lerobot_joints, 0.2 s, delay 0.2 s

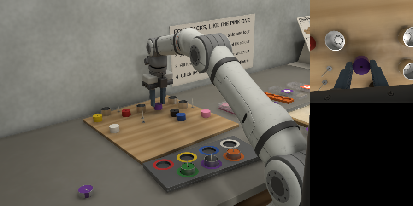R joints 10 55 48 1 72 -10, 793 -118 55, 11 0 -99, 0 -100 0, 34. Torso joints 351. Base. Camera -315 558 529, 81 -48 -35, -53 -84 -6
{"j1.pos": 9.5, "j2.pos": 54.9, "j3.pos": 47.6, "j4.pos": 1.3, "j5.pos": 71.6, "j6.pos": -10.0, "grip.pos": 31, "t1.pos": 350.7, "forward.pos": 0.0, "left.pos": 0.0, "turn_left.pos": 0.0}

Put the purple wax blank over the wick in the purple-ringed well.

{"j1.pos": 9.4, "j2.pos": 48.7, "j3.pos": 53.5, "j4.pos": 1.2, "j5.pos": 71.7, "j6.pos": -9.8, "grip.pos": 28, "t1.pos": 350.7, "forward.pos": 0.0, "left.pos": 0.0, "turn_left.pos": 0.0}
